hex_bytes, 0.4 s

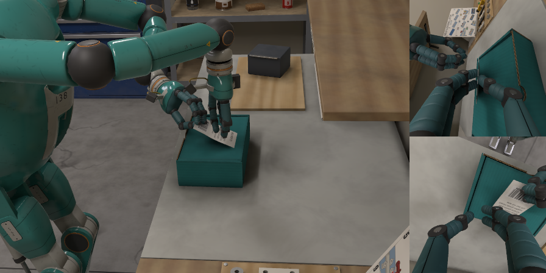R 5 651 1199, 0 100 0, -25 0 97, 13, tips 0 -15 145, 12 14 147, -12 15 147. L -55 677 1288, 61 31 -73, -42 91 4, 0, tips 0 7 144, 12 -6 146, -12 -5 146. Base. Camera 1602, -3 49 87, 100 6 0

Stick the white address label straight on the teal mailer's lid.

800800800800800800E5A8008008008008008008008008007D38B98265917F2600FFF800800800800800800800800800800800800
